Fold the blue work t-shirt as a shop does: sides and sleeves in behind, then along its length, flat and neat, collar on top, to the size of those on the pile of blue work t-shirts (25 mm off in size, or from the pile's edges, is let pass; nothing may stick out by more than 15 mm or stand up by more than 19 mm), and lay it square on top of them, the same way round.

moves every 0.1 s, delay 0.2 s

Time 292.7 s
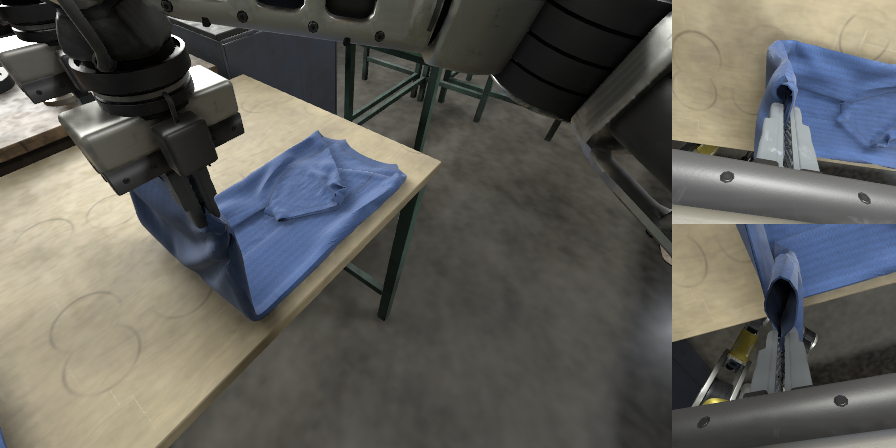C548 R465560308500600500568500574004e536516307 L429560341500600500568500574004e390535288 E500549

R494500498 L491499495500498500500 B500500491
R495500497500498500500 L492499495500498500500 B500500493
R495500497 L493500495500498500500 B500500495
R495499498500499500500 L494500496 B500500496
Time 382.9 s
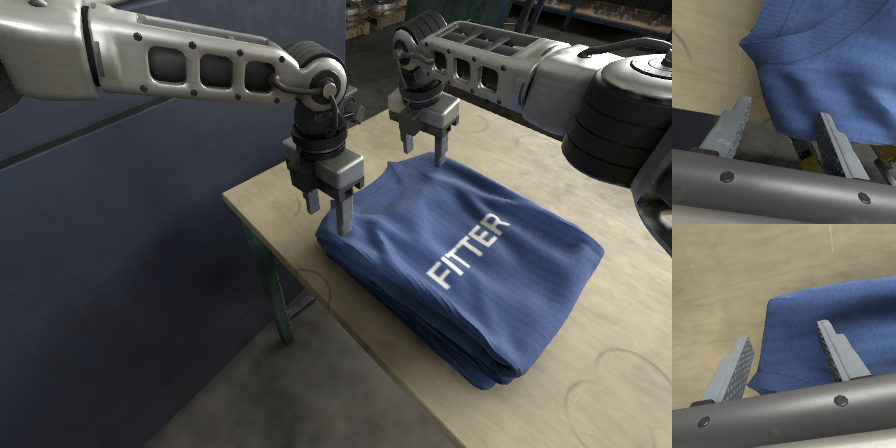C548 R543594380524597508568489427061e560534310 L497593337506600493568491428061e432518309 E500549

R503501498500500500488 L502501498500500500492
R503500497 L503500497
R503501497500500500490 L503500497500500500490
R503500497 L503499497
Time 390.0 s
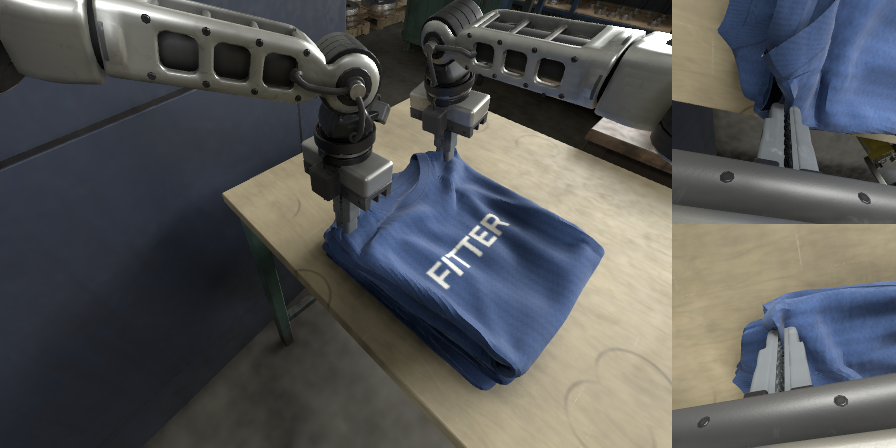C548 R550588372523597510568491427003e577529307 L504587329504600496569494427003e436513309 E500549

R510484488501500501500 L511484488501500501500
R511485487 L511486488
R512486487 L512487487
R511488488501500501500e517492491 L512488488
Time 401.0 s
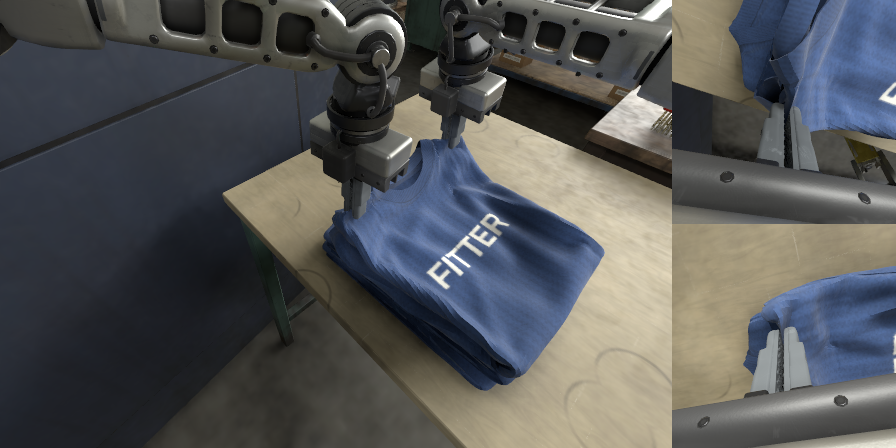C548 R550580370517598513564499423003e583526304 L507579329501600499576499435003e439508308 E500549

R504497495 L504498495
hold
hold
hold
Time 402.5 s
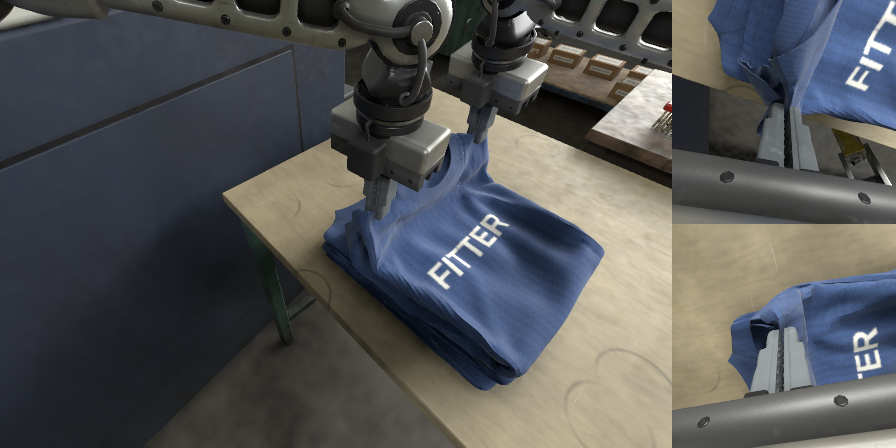C548 R557572363515598513564500423003e592523300 L513572322501600501576500435003e443503306 E500549

R508486490499500501500 L510486492501500499500
R508486490499500501500 L510486492501500499500
R509486490499500501500 L510486492502500499500
R509485489499500502500 L511486492502501499500
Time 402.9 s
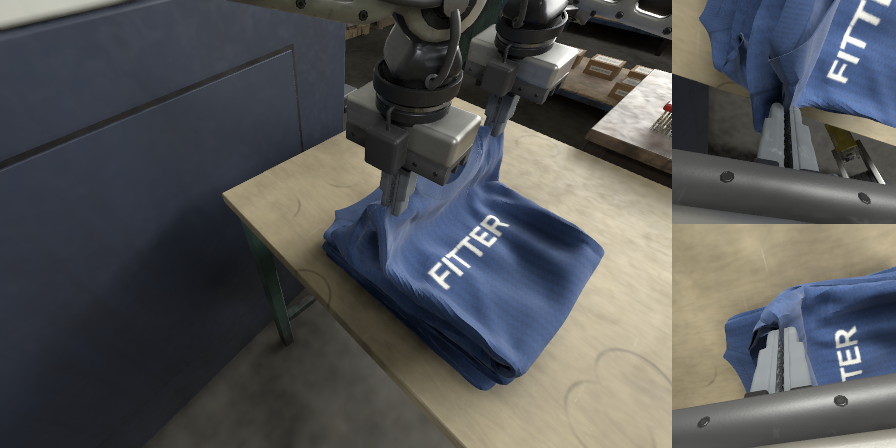C548 R560566359514598513564501423003e597521297 L517566318502600503575500434003e445500305 E500549

R509484488499500502500 L512485491502501499500
R508485487499499502500 L513484492502501498500
R507485486498499502500 L513484492503501497500
R506484486498499503500 L514485493503501497500
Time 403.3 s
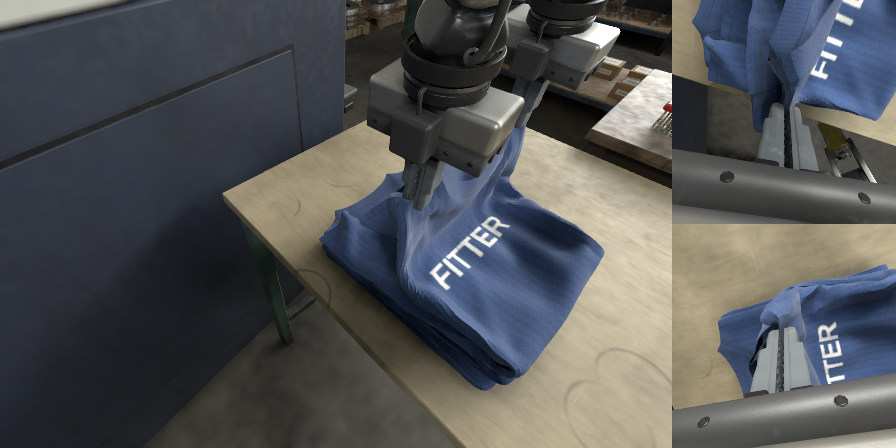C548 R564560354511599512564502424003e602518293 L522560315504600506574501433003e448496303 E500549

R505485486498499503500 L514486494503501498500
R504487486498500503500 L514486495503501498500
R503488486498500502500 L513488495502502498500
R503489487498499502500 L512489496502501498500e507492494
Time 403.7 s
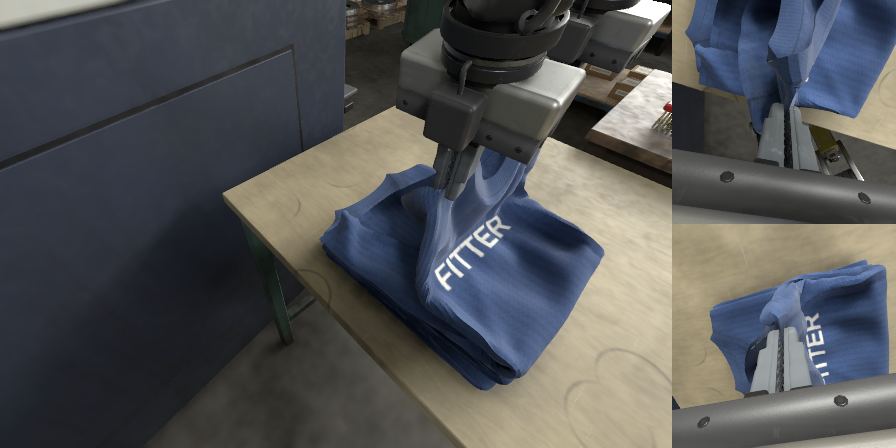C548 R566553348506599509565503424003e606517288 L528553312508599511573501432003e452493301 E500549

R502490489498499502500 L510491497503501498500
R501492490498499502500e505495493 L509492498503502497500
R500494491499499502500 L508493499502502497500
R499494492499500502500 L508494500502501498500
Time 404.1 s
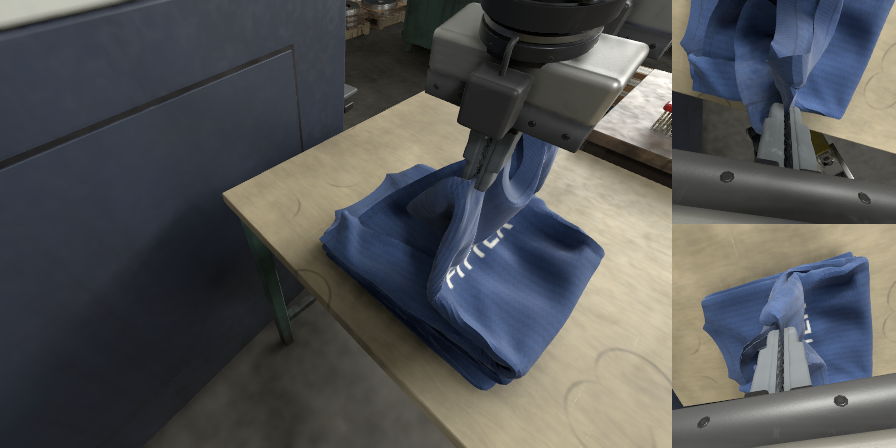C548 R568548343503600507566503425003e608516285 L533548310512598514572502430003e455489299 E500549

R499495493498500502500 L507495500502501499500
R500496494 L506496500502502498500
R499497495499499501500 L505497501
R498497496499499501500 L504498501501501499500
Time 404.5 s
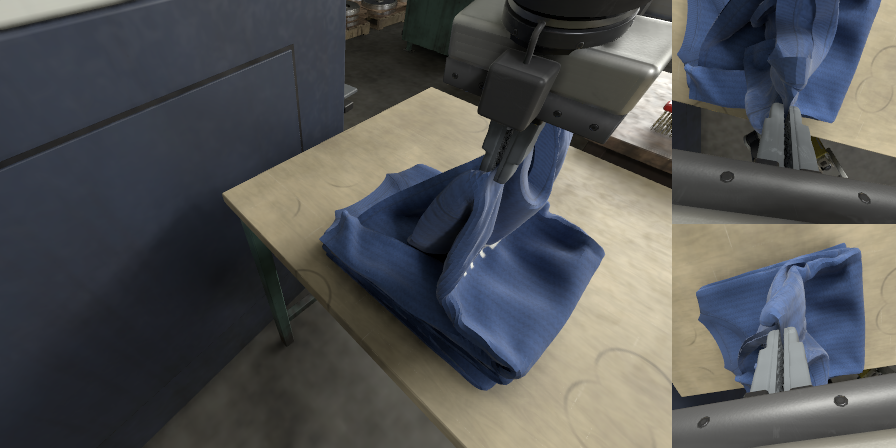C548 R567546339500600505566503425003e610514283 L536546310515597517570502429003e456488298 E500549

L502499500
R500500499
hold
hold
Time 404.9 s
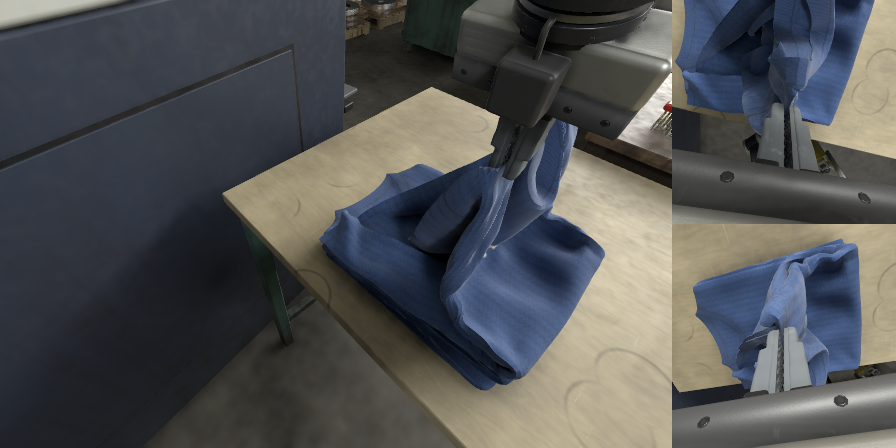C548 R567545338499600504567503426003e610514283 L538545310517597518569501428003e457488298 E500549

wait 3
R499500501 L498503503
R498501502 L496507507
R498502503 L494510509
R498503503 L494510509500499499500
R497503503 L493511509
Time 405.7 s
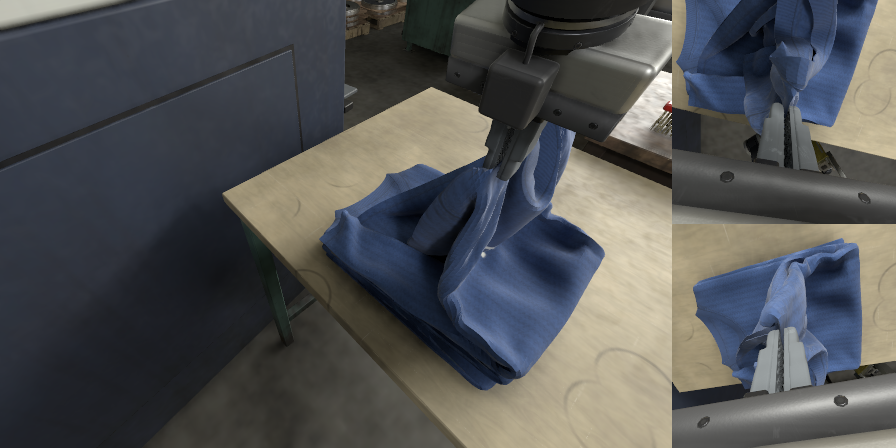C548 R567546338499600504567503426003e610514283 L537547312516597518569501428003e456489298 E500549

R497504503 L492512509
R496505504 L492513510499500500500
R496505505 L492514511
R495506505 L491515512499499500500
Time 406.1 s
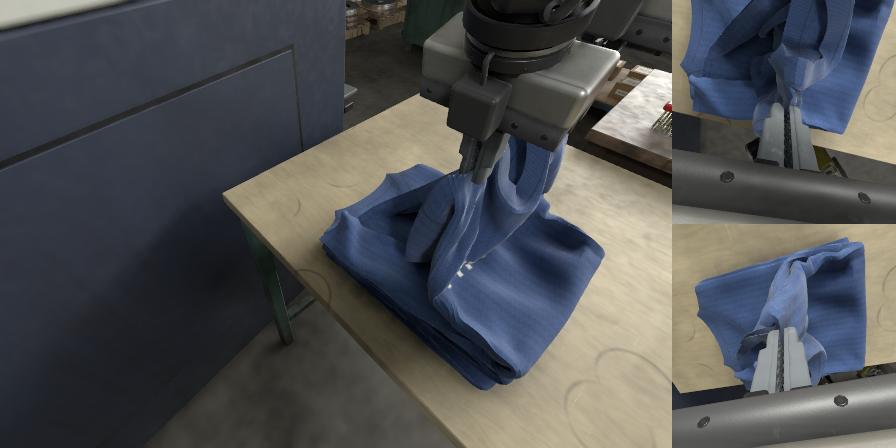C548 R565547339499600504567503426003e609515284 L534552316517597518570501429003e453492300 E500549

R494507505 L490515512
R493508506 L488516511
R491509506 L486517510499500500500
R488511505499500500500 L484518508498499501500
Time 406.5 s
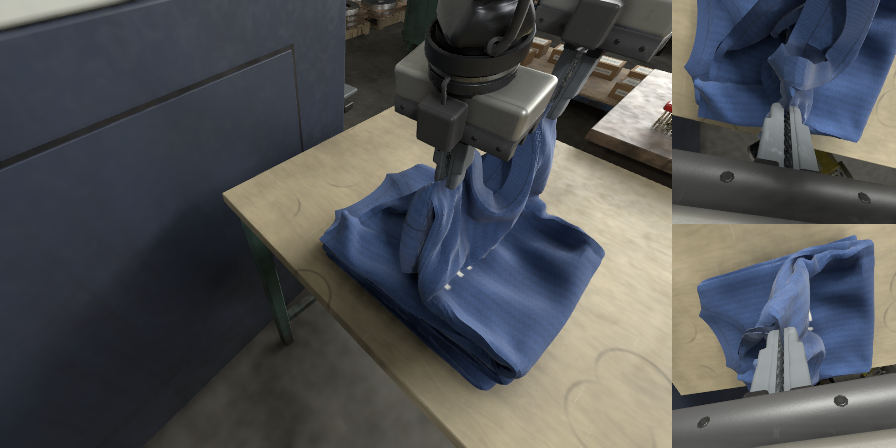C548 R563550342499600504567503426003e608515286 L530558321517597516571499429003e449496303 E500549

R487513505 L483518507498499501500
R486514505 L482518506498500501500
R485514506499500501500 L481519506498499501500
R485516508 L482518507498499501500
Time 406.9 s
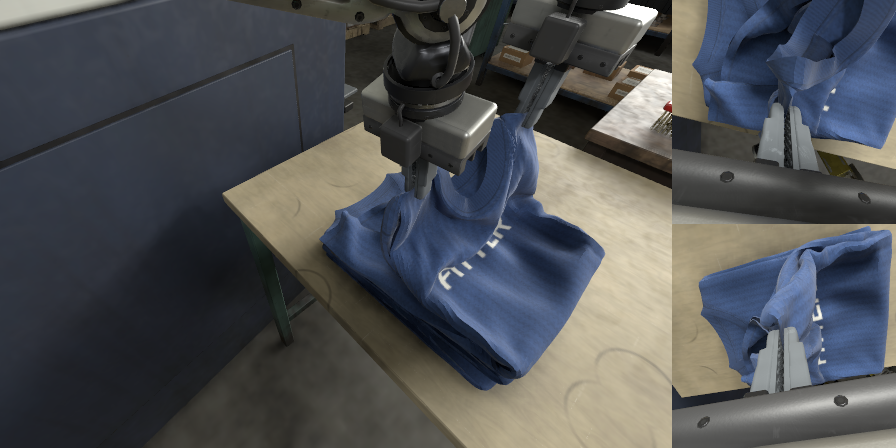C548 R558555344499600503567502426003e605517290 L523566325516598514571498430003e444500305 E500549

R487517509499500500500 L482518507498499502500
R487518510499500499500 L483519507498500502500
R487519511 L483519506497500502500
R487520512499500499500 L483518507497499502500
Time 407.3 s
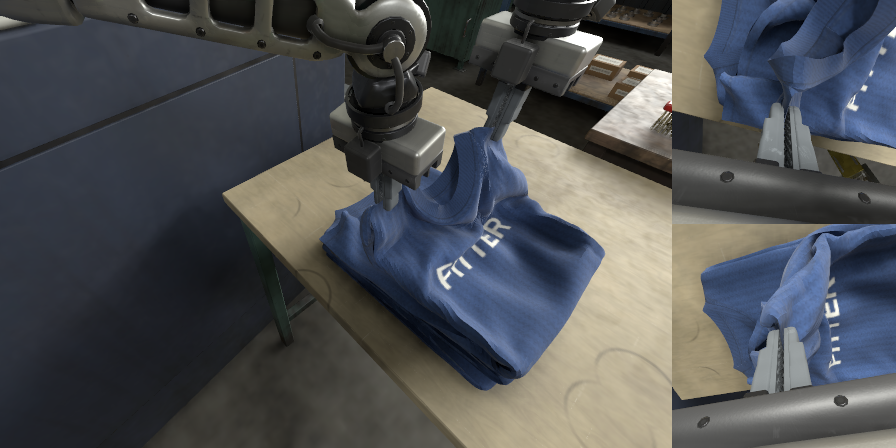C548 R552562347499600501567502426003e600519294 L515574328514598511572497431003e438504306 E500549

R487521512 L485518506497499502500
R488520513499500499500 L487516506497499501500
R489519513 L489514506497500501500
R490518512500500499500 L491512506497500501500
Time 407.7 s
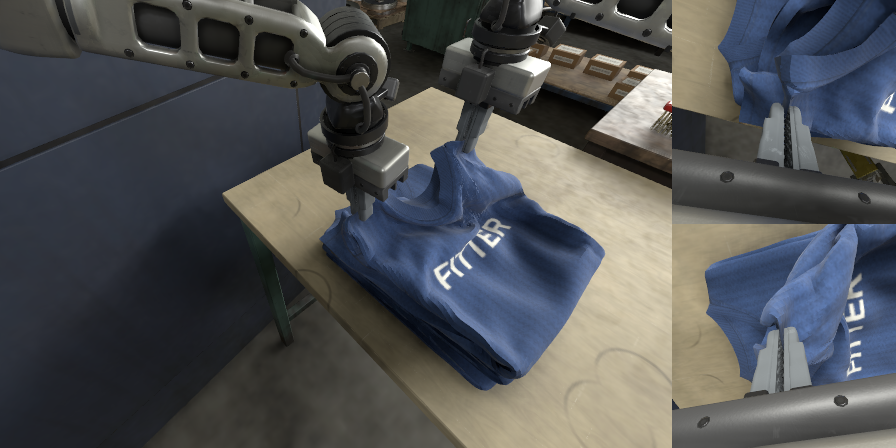C548 R546571353500600500567499426003e594523299 L508582330511599507573496432003e435509308 E500549

R490518511500499498500 L492510505497499501500
R491516511 L493509505498499501500
R491516511500500498500 L494508504498499501500
R492515510 L496507503498500501500
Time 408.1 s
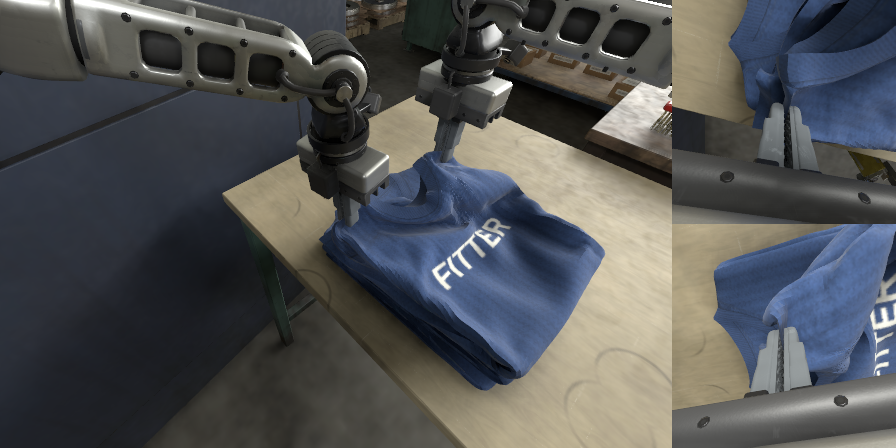C548 R542579358502600499567497426003e586526303 L504588333510599502573494432003e433513308 E500549

R493513509500500498500 L497506504498500501500
R494512508 L498505502
R494511507500500499500 L498503501499499500500
R495509506500500499500 L499502501
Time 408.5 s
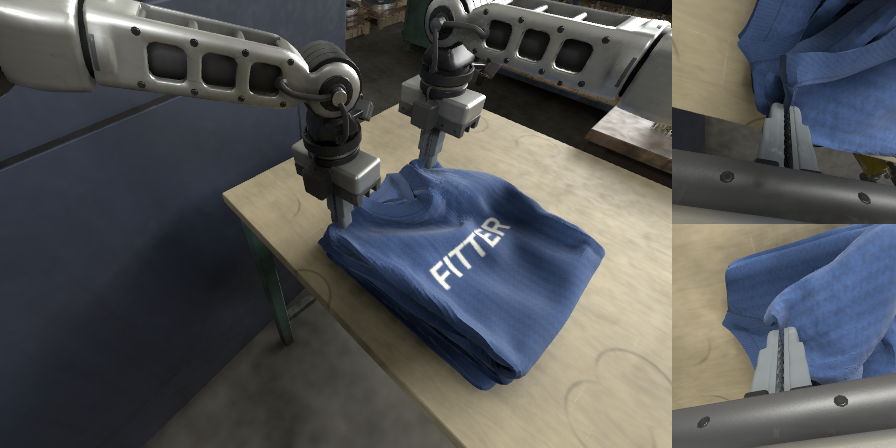C548 R538585363505600498567495426003e579529306 L502591335509600499574493433003e433516309 E500549

R496508505500500499500 L500502501
R496508505500500499500 L500502500
R497507504
R497505503500500499500 L499501500
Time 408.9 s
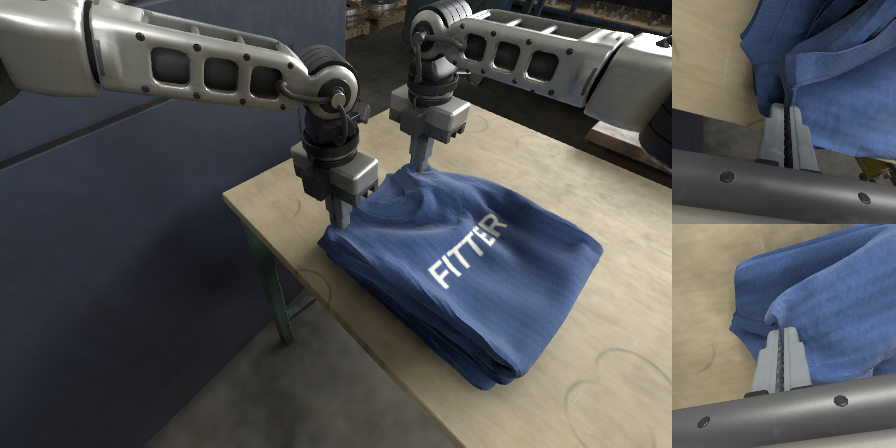C548 R536590365506600498567494426003e574531308 L501592335509600498574492434003e433517309 E500549

R498504503
R498504503
R498504502500500499500
hold
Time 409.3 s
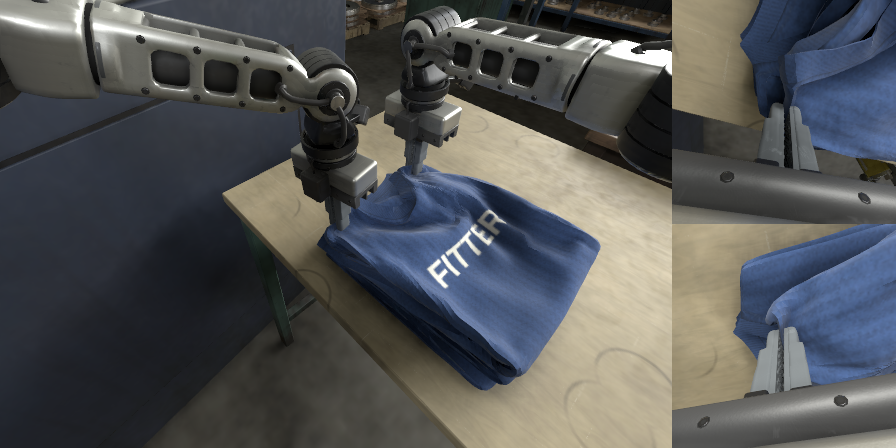C548 R535592367508600498567493426003e571532308 L501593335509600498574492434003e433517309 E500549

hold
hold
hold
hold
